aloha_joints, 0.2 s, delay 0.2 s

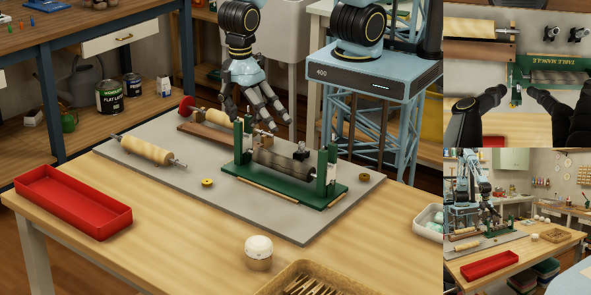R joints 12 20 7 117 -1 44 -91, 617 -45 163, 0 4 -100, 5 100 4, 39, tips 0 -33 176, 30 125 156, 0 30 178, -30 125 157. Torso joints 490. Base. Camera 1923 916 936, -69 -55 -47, -61 79 -2
[0.208, 0.353, 0.129, 2.034, -0.012, 0.761, -1.595, 0.26, 0.000, -0.033, 0.176, 0.030, 0.125, 0.156, 0.000, 0.030, 0.178, -0.030, 0.125, 0.157, 0.490, 0.000, 0.000, 0.000]

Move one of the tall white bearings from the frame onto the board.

[0.209, 0.422, 0.130, 2.063, -0.018, 0.660, -1.595, 0.26, 0.000, -0.033, 0.176, 0.030, 0.125, 0.157, 0.000, 0.030, 0.178, -0.030, 0.125, 0.156, 0.490, 0.000, 0.000, 0.000]
